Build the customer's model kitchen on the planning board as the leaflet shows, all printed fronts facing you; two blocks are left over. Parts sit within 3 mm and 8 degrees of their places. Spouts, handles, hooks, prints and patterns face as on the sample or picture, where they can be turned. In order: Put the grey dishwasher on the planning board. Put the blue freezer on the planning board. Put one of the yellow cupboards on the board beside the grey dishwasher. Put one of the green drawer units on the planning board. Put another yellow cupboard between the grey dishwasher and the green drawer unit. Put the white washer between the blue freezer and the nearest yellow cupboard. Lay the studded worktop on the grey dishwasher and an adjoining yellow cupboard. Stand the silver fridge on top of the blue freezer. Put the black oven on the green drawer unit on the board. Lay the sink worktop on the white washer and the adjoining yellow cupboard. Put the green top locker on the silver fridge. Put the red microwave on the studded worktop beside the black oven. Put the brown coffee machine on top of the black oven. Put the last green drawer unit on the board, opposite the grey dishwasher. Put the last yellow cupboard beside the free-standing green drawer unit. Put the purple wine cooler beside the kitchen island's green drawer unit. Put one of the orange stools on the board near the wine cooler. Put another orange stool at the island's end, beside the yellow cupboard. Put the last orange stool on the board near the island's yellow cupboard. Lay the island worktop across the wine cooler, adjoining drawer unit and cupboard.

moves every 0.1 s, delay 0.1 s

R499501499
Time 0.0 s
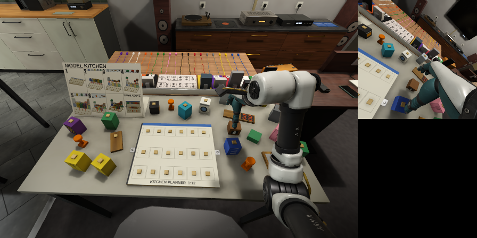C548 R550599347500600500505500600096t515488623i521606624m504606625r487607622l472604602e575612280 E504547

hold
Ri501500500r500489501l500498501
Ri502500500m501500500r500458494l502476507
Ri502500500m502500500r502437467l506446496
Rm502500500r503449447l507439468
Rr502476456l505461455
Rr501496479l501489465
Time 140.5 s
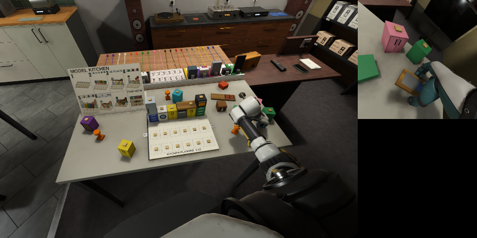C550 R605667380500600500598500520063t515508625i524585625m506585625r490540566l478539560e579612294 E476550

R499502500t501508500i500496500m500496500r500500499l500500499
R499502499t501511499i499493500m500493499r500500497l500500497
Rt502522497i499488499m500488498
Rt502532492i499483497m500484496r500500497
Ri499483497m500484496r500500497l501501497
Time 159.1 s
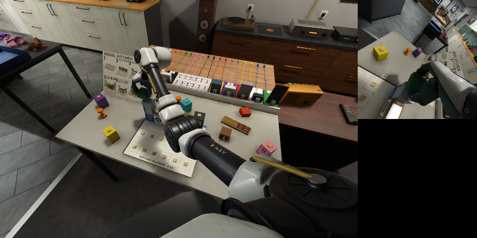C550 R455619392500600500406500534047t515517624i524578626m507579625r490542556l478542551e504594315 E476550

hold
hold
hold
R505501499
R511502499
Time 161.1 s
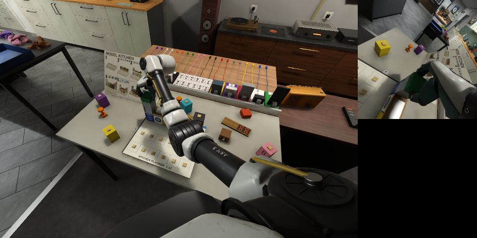C550 R459626393500600501406500535048t516516625i524579626m506579625r490543556l478542551e507598314 E476550

R500494498t500496500i500505500m500505500
R500487499t500491500i500509500m500509500r500500503l500499504
R501477499t500493500i500505500m500506500r500499504l500499503
R504472499500501500500m500502500r500499507l501498506
R513477499500503500500t500499500l501499503
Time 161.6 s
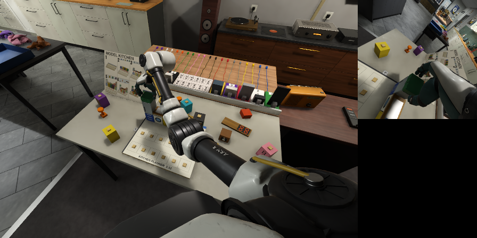C550 R460621392500600501406500535065t515507625i524587626m507587625r490541559l478541553e506596314 E476550

R524487500500505500500r500500504l500500503
R538496501500508500500r500500502l500500502
R549500502500511500500t500501500r500500502
R555504502500513500500
R556508502499513500500r500500501l501500501
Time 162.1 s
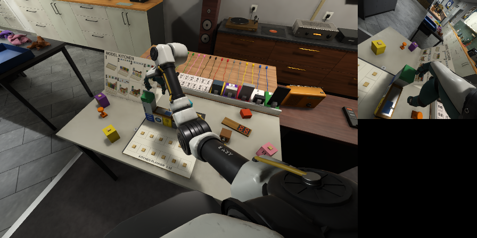C550 R474614394500600501411500545065t515506625i524587626m507587625r490540565l478540558e515600316 E476550

R555513502499512500500
R555516502500512500500
R555518501500513499500
R554518501500513499500
R554518502500512500500
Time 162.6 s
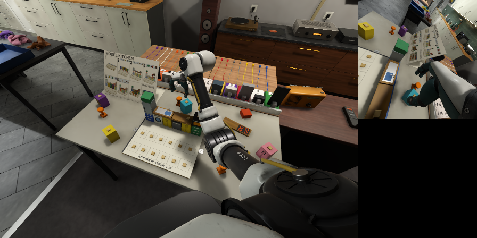C550 R505621396500600500425500566065t515507625i524587626m507587625r490540566l479540559e543610312 E476550

R555519502500512500500
R555518502500513500500
R554518502500513500500
R554518502500512500500
R554519502500512500500
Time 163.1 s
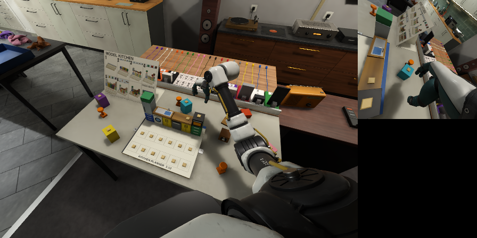C550 R533630398500600500441500581065t515507625i524587626m507587625r490540566l479540559e568609306 E476550

R554519503500513500500
R554519503500513500500
R554518503500512499500
R555518502500512499500
R554519502501512500500
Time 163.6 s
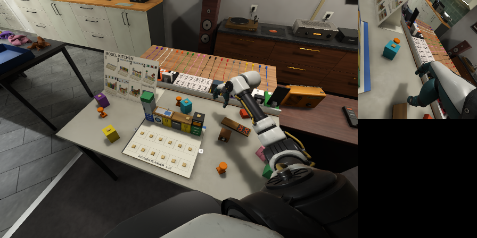C550 R558639400500600500458500591065t515507625i524587626m507587625r490540566l479540559e583604301 E476550

R554519502501513500500
R555519503500513500500
R553518503500512499500
R549518503500511499500
R542517502500510499500
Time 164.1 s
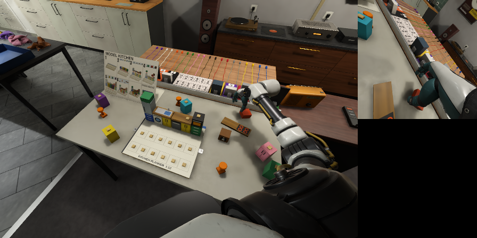C550 R589649402500600500480500598065t515507625i524587626m507587625r490540566l479540559e593597299 E476550

R530513501500507500500
R518509501500505500500
R508504500
R501502500
hold
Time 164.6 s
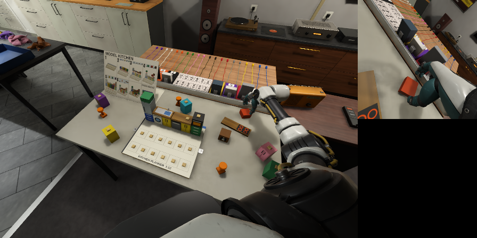C550 R600654403499600500490500599065t515507625i524587626m507587625r490540566l479540559e592597300 E476550

hold
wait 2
R499501500
R499501501
hold
hold
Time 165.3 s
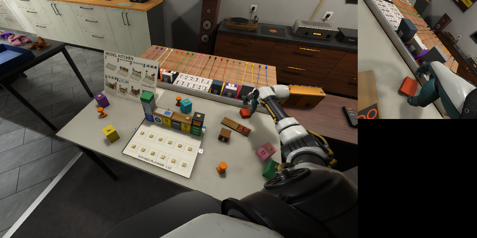C550 R600654403500600500490500599065t515507625i524587626m507587625r490540566l479540559e591597301 E476550

hold
R498506499
R498513499500500499500
R498521499
R499525500
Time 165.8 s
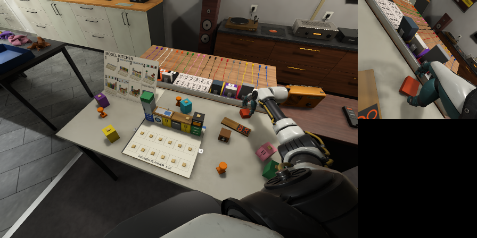C550 R600658403500600500490500599065t515507625i524587626m507587625r490540566l479540559e589599302 E476550

R499524500
R499520500t500504500i500496500m500496500
R499513499t500507500i499497500
R499507499t500503500i500497500
R499503499t500509499i500495499m500495499r500500499
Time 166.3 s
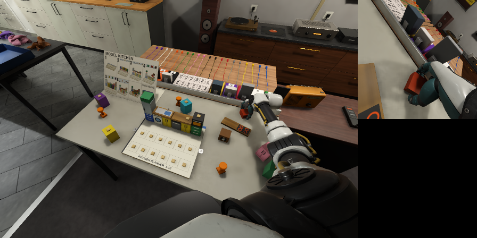C550 R600667403500600500490500599056t515512625i524584626m506583625r490540566l479540559e584601304 E476550

Rt500499500i500500499m500499500r500500501
Ri500501500m500501500
R499500500t500499500i500495500m500500501
Rt499500500i500495501
Ri500495500m500499500
Rt500501500i499500500m500499499r500500499
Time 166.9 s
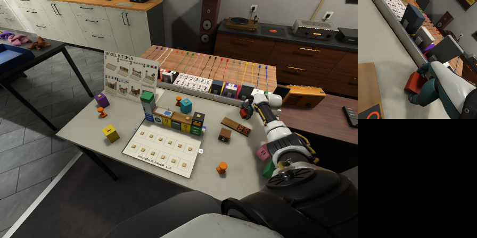C550 R600667404500600500490500599053t515513624i524579625m507582626r490540567l479540559e583601304 E476550

Rt501514498i499495499m500493498r500500498l500500499
Rt502527495i499489498m499488497r500500497l500500497
Rt503533492i499483497m499485496r500500497
Rr500500497
Rt503532491i499481496m500484496r500500497l501501498
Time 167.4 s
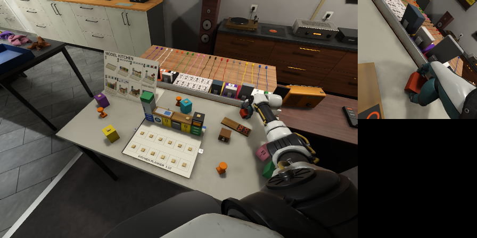C550 R600667404500600500490500599047t515516624i523578625m506578625r490540563l479540556e583601304 E476550

Rr500500497l501501498
Rr500500497l501501498
Rr500500497l500500498
hold
Rr500501497l500500498
R498495499500501500500
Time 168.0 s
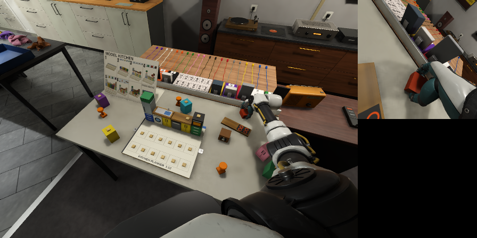C550 R600667404500600500490500599047t515516624i524578625m507578625r490540559l479540553e583601304 E476550

R495489499500502500500
R489483499500505500500r500501499l500501499
R482481499500508500500
R475484499500512500500
R470491499500515500500r499502499
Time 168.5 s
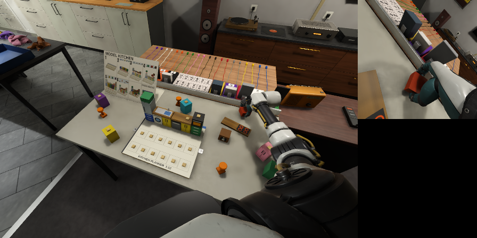C550 R596661403500600500496500600047t515516624i524578625m507578625r490542556l478541551e586602300 E476550

R463497498500518500500
R459500498500520500500
R454501499500523500500
R450501499500525500500
R447500499500527500500
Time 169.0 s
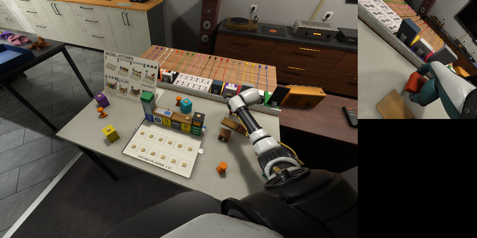C550 R576659402500600500533500594047t515516624i524578625m507578625r490543556l478542551e570614299 E476550

R445500499500528499500
R443500498499529499500
R444501498499528500500
R445501498500527500500
R447502498500526499500
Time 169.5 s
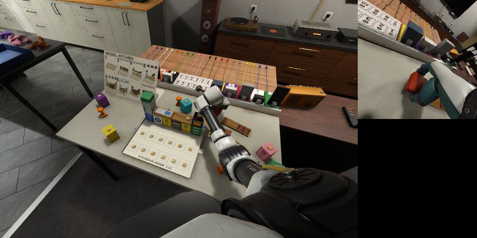C550 R549659401500600499573501568047t515516624i524578625m507578625r490543556l478542551e539616305 E476550

R456506498500522499500
R468511498500517500500
R480514498500510500500
R490512498500505500500
R497507499
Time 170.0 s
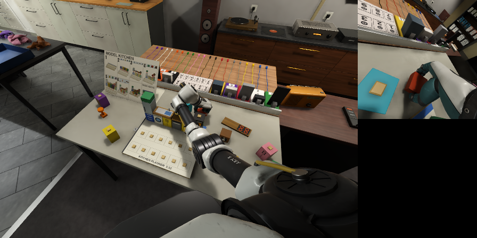C550 R532662400500600499590500543047t515516624i524578625m507578625r490543556l478542551e525610310 E476550

R499503499
hold
hold
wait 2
R500500498
hold
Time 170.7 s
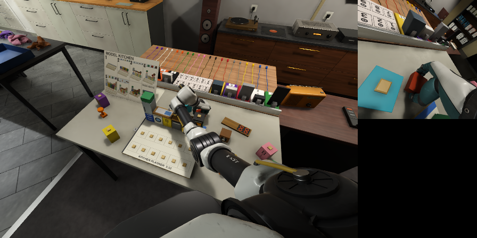C550 R531664400500600499591500542047t515516624i524578625m507578625r490543556l478542551e524609310 E476550

Rt504532492
R500500499
hold
hold
R500502500
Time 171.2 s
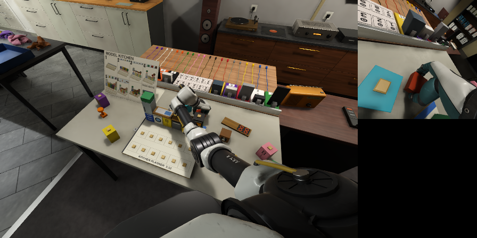C550 R531664400500600499591500542047t516516624i524578625m507578625r490543556l478542551e524610310 E476550

R500504500
R500504500
R499503499
R499504499
R499505499
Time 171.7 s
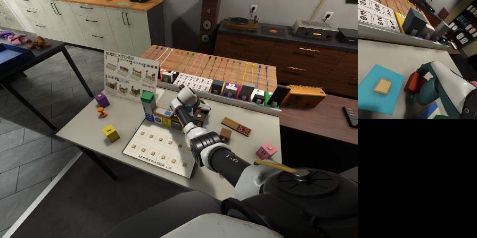C550 R531666400500600499591500542047t516516624i524577625m507578625r490543556l478542551e524609311 E476550

R500504499
Rt502533491i498482497
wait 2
Rt501517497i499491498m499492498
R500500500t501500500i501500500m500499500
R500499500t500498500i500502500m500502500
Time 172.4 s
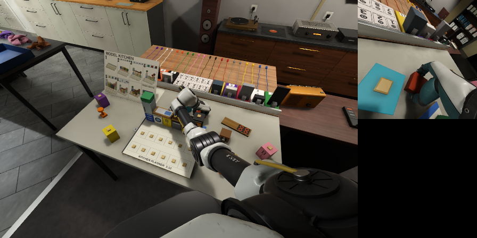C550 R531667400500600499591500542048t516515624i524578625m506578625r490543556l478542551e524609311 E476550

R499497500t500496500i500504500m500504500
R499492499t500493500i500507500m500507500r500499502l500499501
R499486499500499500500t499495500i500506500r501496503l501497503
R500476498500496500500t499498500i500502500m500502500r500499505l501498505
R500469499500492500500t499499500i500501500m500501500r500499503l500499503
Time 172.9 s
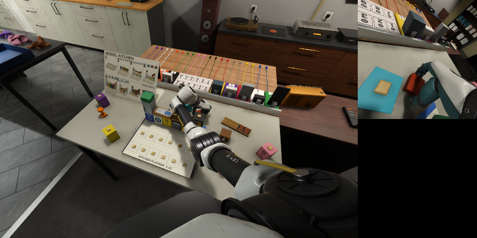C550 R531663400500600499590500543062t516508624i524585625m507585625r490541558l479540553e524609311 E476550

R500474499500485500500r500501505l500500502
R500485499500478500500l500500502
R500494498500473500500r500501503
R499498498500470500500r500500502
R499500499500469500500l501500502
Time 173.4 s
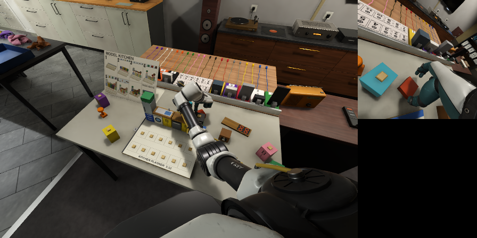C550 R531654400500600499566501575063t515507624i524585625m507585625r490542564l478539557e531617304 E476550

R500500499500469500500
R500500499501469500500r500499501
R500500499501469501500l500500501
R499501499500469501500r500499501l500500501
R499500499500469500500
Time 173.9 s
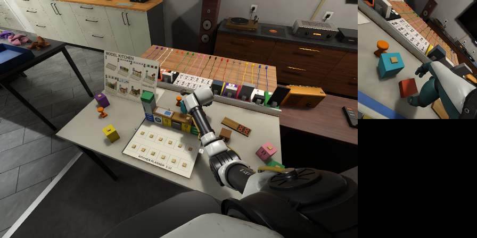C550 R531653400500600499518501598063t515507624i524585625m507585625r490540566l479539559e543620299 E476550

R499501499500468500500
R499500499500469500500
R500500499500472501500
R500500499501476501500
R500500499501482500500
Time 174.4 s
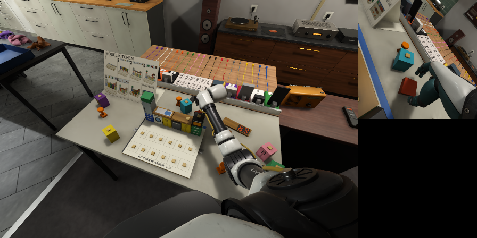C550 R531653400500600500472500596063t515507624i524585625m507585625r490540566l479539559e552619300 E476550

R499501499500489500500
R499501499500495500500
hold
hold
hold
R499506500
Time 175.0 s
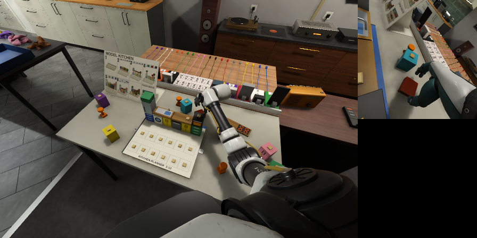C550 R531654400500600500458500591063t515507624i524585625m507585625r490540566l479539559e556618301 E476550

R499513500500501500500
R499519499
R499521499
R499520499
R499516500500500500500t500505500i500496500m500497500
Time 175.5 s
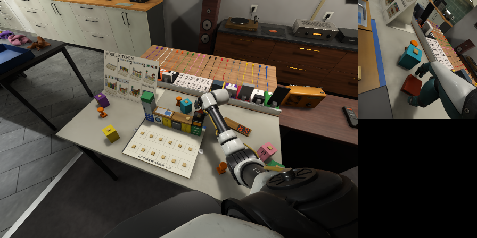C550 R531662400500600500459500591063t515507624i524585625m507585625r490540566l479539559e554619300 E476550

R500512499t500508500r500500499l500500499
R500507499t500504500r499500500l501500500
R499503499t500509500i499495500m500495500r500500499l500500499
Rt500499500i499500500m500499500r500500501l500500501
Ri500501500
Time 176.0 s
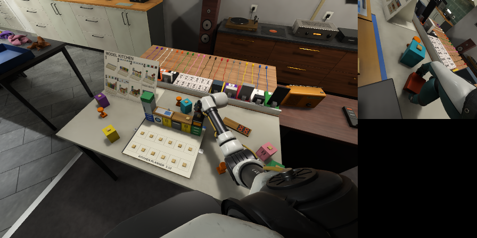C550 R531665400500600500459500591050t515515625i523580625m507581625r490540566l479539559e554619300 E476550

Rt500499500i501500500m500495500
Rt500499500i501500500m500495500
hold
Rt500505500i500497500r500500499
Rt501519497i499491499m500493498r500500497l500500498
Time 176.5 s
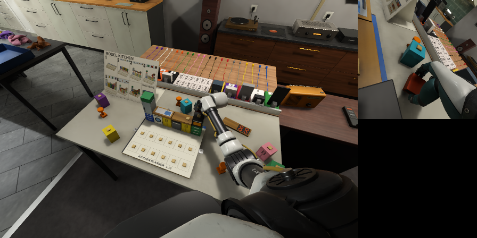C550 R531665400500600500459500591052t515513625i524581625m507577625r490540567l479539560e553619300 E476550

Rt502531493i498485498m499488497l501500497
Rt502532491i498485497m499484495r500500497
Rt502533491i499483497m499482495r500500497l501501497
Rm500481495r500500497
Rr500500497l500500498
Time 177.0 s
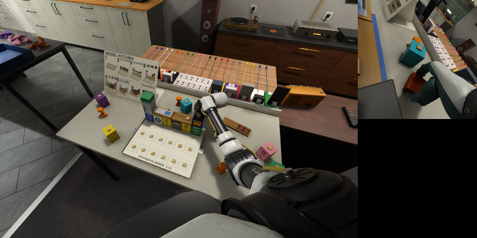C550 R531665400500600500459500591045t515517624i524578625m506577625r490540562l479540556e553619300 E476550

Rr500500497l500500498
hold
R500497499r500501497l500501498
R500491499
R499480500
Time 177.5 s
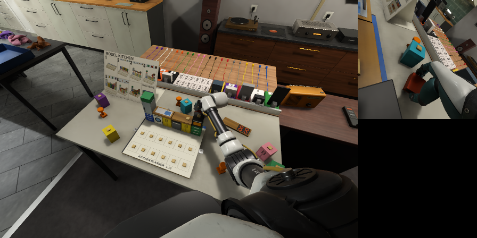C550 R531664400500600500459500591045t515517624i524577625m507577625r490541558l479541553e554619300 E476550

R498467500r500501499l500501498
R494457501
R487453501500502500500
R476453502500503500500r499501499
R467456503500504500500
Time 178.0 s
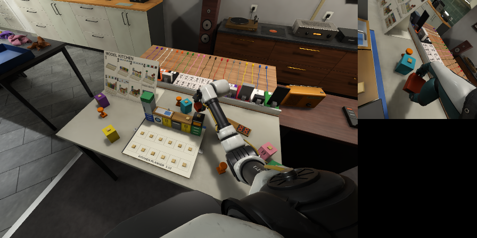C550 R526643401500600500461500592045t515517624i524577625m507577625r490542557l478542551e552617303 E476550

R462459505499504500500
R458463506499505500500
R455467506500506500500
R452473505500506500500
R449480506500506500500
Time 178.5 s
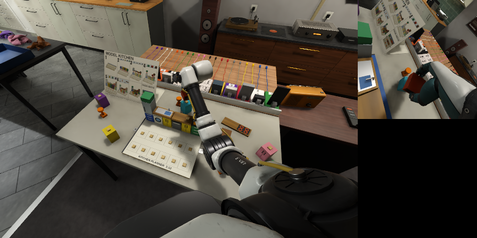C550 R508626403500600500469500595045t515517624i524577625m507577625r490542556l478542551e534613309 E476550

R446490506500507500500
R447497506500507500500
R453500505501506499500
R464500503501504500500
R475500501501503500500
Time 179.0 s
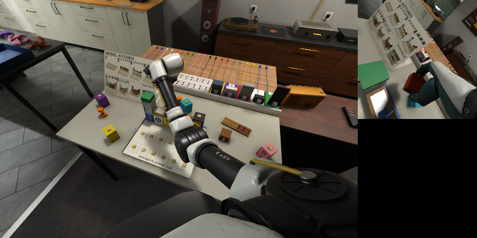C550 R483622406500600500479500598045t515517624i524577625m507577625r490542556l478542551e511603311 E476550

R487500500
hold
R499500499
hold
hold
B500502497
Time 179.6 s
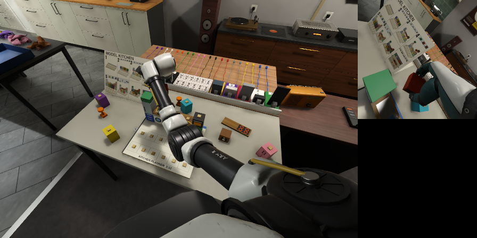C550 R478622407500600500481500598045t515517624i524577625m507577625r490542556l478542551e506601311 E476550

Rt504533490m499482494r500501500 B498509488
B497520475
B496531462
B495540450
B494547440
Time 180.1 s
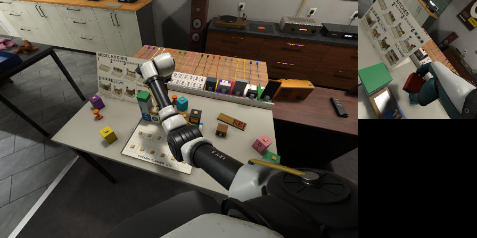C550 R477622406500600500481500598045t516517624i524577625m507577625r490543556l478542551e505601310 E476550

B494552434
B494555431
B493556429
R500501500 B494556430
B494552434
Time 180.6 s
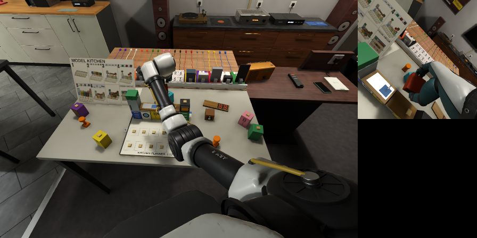C550 R478622407500600500481500598045t516517624i524577625m507577625r490543556l478542551e506601312 E476550

B495546442
Rt502533491 B495539451
B496530463
B497519475
B499508489
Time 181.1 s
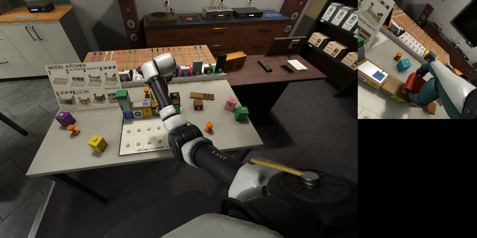C550 R478622407500600500481500598045t516517624i524577625m507576625r490543556l478542551e507601312 E476550

hold
hold
hold
hold
hold
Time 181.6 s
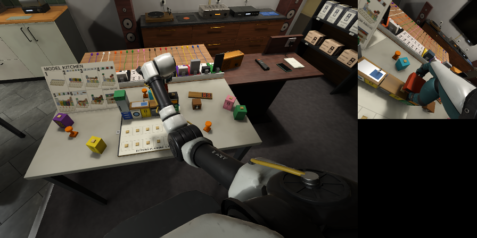C550 R478622406500600500481500598045t516517624i524577625m507576625r490543556l478542551e506601311 E476550

hold
hold
hold
R500502498500499500500
R500507497
R500520497500499499500
